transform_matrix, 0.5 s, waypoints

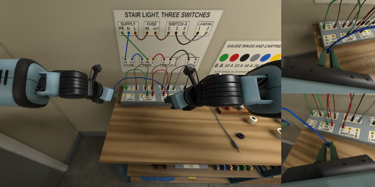R 493 -124 163, 59 33 -73, 48 -88 -1, 12. L 543 134 146, 61 -28 -74, -41 -91 0, 12. Base. Head 0 42. Camera 193 0 469, 74 0 -67, 0 -100 0
right matrix: 0.646 0.480 0.593 0.493 0.349 -0.877 0.330 -0.124 0.679 -0.006 -0.734 0.163; gripper: 0.012
left matrix: 0.676 -0.412 0.611 0.543 -0.304 -0.911 -0.278 0.134 0.672 0.002 -0.741 0.146; gripper: 0.012
base: 0.000 0.000 0.000
head: 0.001 0.732

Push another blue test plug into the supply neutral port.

right matrix: 0.658 0.443 0.609 0.538 0.317 -0.897 0.309 -0.079 0.683 -0.010 -0.730 0.153; gripper: 0.000
left matrix: 0.693 -0.341 0.635 0.623 -0.253 -0.940 -0.229 0.109 0.675 -0.002 -0.738 0.106; gripper: 0.000
head: 0.000 0.732
